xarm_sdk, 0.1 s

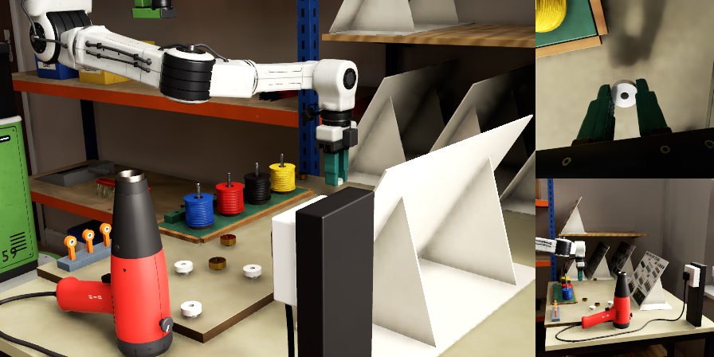R 828 324 60, 0 0 -100, 1 100 0, 27. Base. Camera 1597 -908 484, -59 76 -28, 79 61 -3
arm.set_servo_cartesian([827.5, 323.6, 59.9, 179.8, -0.2, 179.4])
arm.set_gripper_position(245)
base.move(0.0, 0.0, 0.0)

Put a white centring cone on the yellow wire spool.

arm.set_servo_cartesian([822.1, 320.8, 106.5, 179.8, -0.1, 179.4])
arm.set_gripper_position(10)
base.move(0.2, 0.0, 0.0)
